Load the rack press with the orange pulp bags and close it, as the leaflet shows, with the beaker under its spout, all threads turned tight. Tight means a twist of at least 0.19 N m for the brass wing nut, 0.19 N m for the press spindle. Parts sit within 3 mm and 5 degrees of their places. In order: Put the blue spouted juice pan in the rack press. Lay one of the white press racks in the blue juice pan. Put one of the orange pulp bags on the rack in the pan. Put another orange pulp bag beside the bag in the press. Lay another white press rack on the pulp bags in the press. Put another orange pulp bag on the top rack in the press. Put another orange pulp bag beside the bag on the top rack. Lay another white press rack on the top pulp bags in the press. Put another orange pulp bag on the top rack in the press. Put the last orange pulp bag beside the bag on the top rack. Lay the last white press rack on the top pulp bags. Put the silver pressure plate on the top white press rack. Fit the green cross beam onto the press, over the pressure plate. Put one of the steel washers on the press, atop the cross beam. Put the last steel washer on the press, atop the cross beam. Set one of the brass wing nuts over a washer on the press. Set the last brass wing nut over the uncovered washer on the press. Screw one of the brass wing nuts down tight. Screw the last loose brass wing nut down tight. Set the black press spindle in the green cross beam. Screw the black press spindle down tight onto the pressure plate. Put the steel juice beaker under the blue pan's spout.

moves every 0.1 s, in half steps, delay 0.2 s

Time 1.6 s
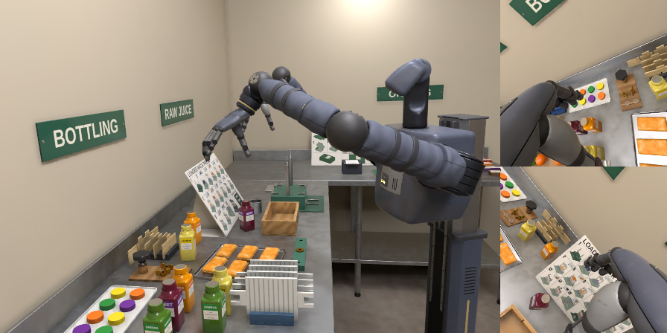C512 R500546629500600500401500483096t515488623i521606624m504606625r487607622l472604602e569548676 L476552530500600500599500517096t515512623i521394624m504394625r487393622l472396602e550532475

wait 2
Ri501500500r500489501l500498501
Ri502500500m501500500r500458494l502476507
Rm502500500r502436467l506446496
Rm502500500r503448447l507438468
Ri501500500r502476454l504461454
Rr501496475l502487462
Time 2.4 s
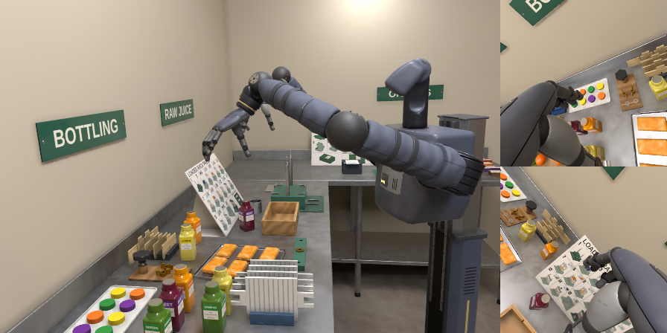C512 R500546629500600500401500483096t515488623i523605624m505606625r488565615l474579609e569548676 L476552530500600500599500517096t515512623i521394624m504394625r487393622l472396602e550532475

Rr500500493l500501484
Rl501500495
Rr500500498 B498500504
Rl500500498 B492500514
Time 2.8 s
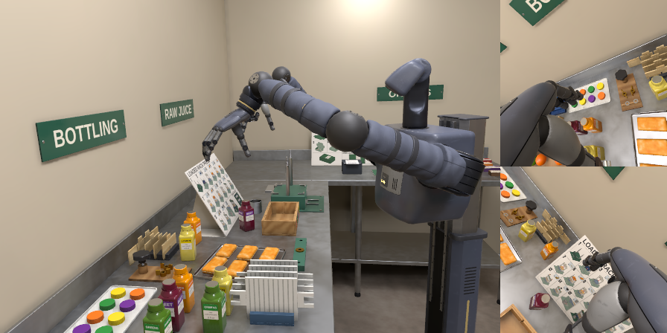C512 R500546629500600500401500483096t515488623i524605624m506606625r490540568l478539562e569548676 L476552530500600500599500517096t515512623i521394624m504394625r487393622l472396602e550532475

B483500528
R506496495l500500499 L506496495 B475499541
B468498553
R506496495 L508496494 B462498563
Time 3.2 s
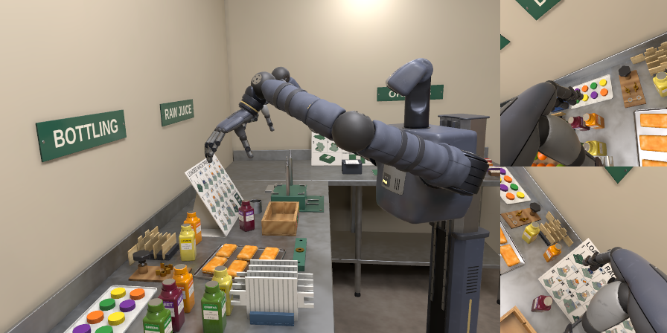C512 R499547625500600500402500479096t515488623i524605624m506606625r490540566l478539560e567548675 L480553525500600500598500520096t515512623i521394624m504394625r487393622l472396602e556532473

B457497568
R500500500 B455497573
B454497575
L502498501 B455497573
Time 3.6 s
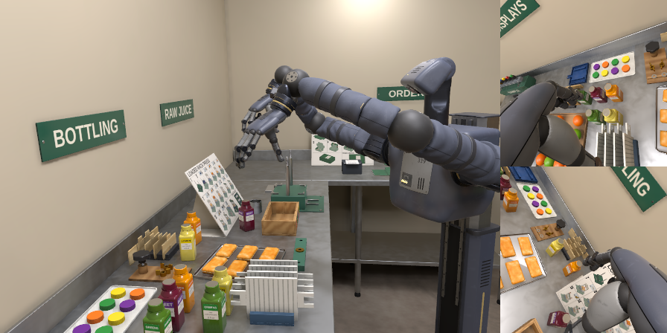C512 R504546603500600500407500462096t515488623i524605624m506606625r490540566l478539560e561547665 L503553501500600500593500538096t515512623i521394624m504394625r487393622l472396602e587532464

B457497570
B460497564
B465498555
R499502504 B472499544
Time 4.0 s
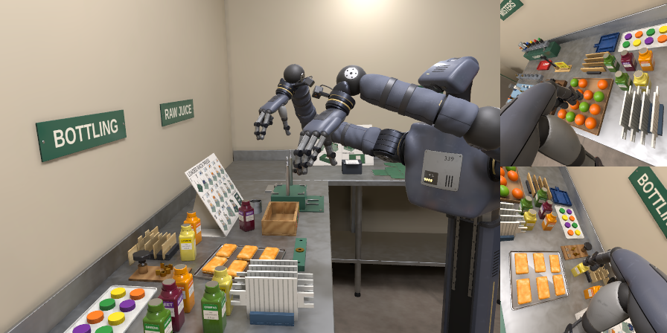C512 R515546579500600500418500443096t515488623i524605624m506606625r490540566l478539560e556547652 L537552479500600500582500557096t515512623i521394624m504394625r487393622l472396602e626532461

L495502503 B480499532
R495502503 B488499521
L494504500
L494502500 B505499503
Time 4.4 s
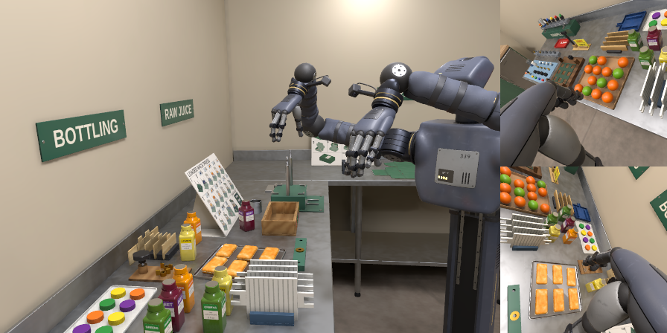C512 R526546565500600500427500431096t515488623i524605624m506606625r490540566l478539560e555548643 L561552470500600500573500569096t515512623i521394624m504394625r487393622l472396602e653532465

B513499504
R496502499 B521500509
B528500514
B535500516
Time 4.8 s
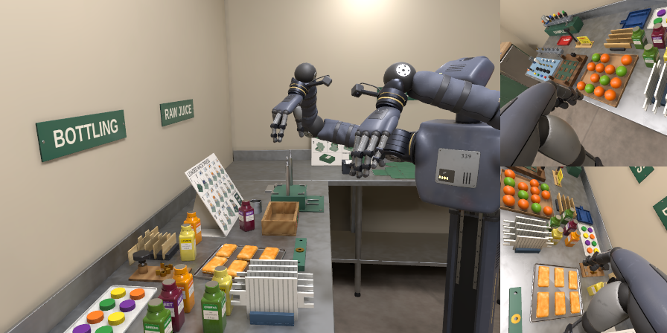C512 R524546563500600500428500431096t515488623i524605624m506606625r490540566l478539560e554548641 L560552468500600500572500569096t515512623i521394624m504394625r487393622l472396602e651532464

B542500518
L499502498 B548501521
L499502498 B554501523
B559501523
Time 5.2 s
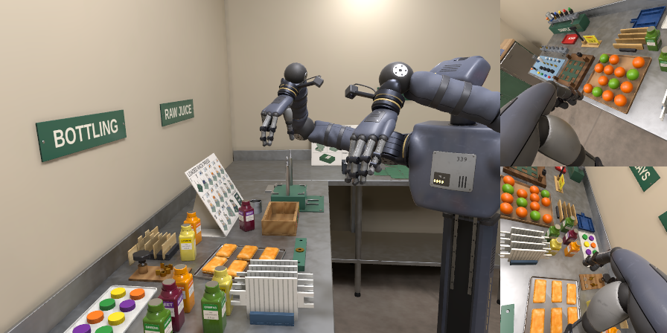C512 R514546547500600500431500428096t515488623i524605624m506606625r490540566l478539560e541548626 L554552453500600500570500572096t515512623i521394624m504394625r487393622l472396602e645532453

B563501524
R499500496 B567502526
B569502527
B571502527
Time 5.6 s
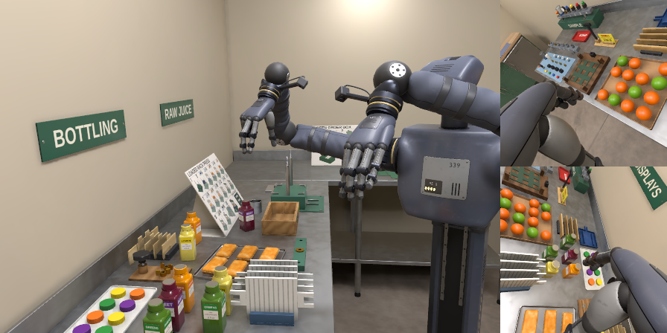C512 R496546515500600500436500423096t515488623i524605624m506606625r490540566l478539560e515548591 L543552424500600500564500577096t515512623i521394624m504394625r487393622l472396602e633532427

B572502526
B573502527
B571502526
B570502525
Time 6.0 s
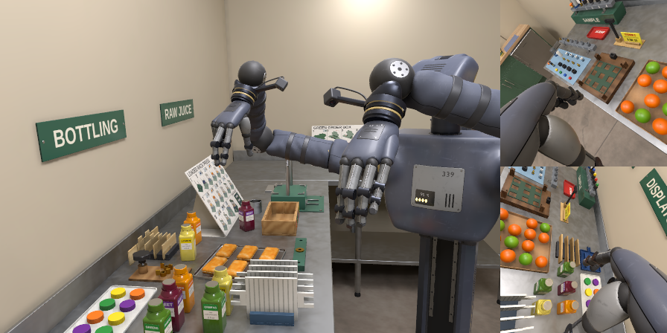C512 R480546478500600500442500418096t515488623i524605624m506606625r490540566l478539560e492547556 L534552392500600500558500582096t515512623i521394624m504394625r487393622l472396602e623532402

B567502524
B564502523
B560502521
B555501518
